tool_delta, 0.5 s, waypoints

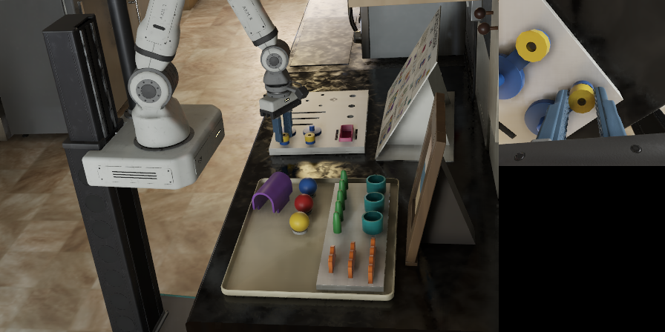R -11 892 1785, 0 100 0, -69 0 -72, 26. Base. Camera 939, -5 48 88, 99 11 0

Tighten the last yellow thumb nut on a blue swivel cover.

R501499500500500629474 B500500500
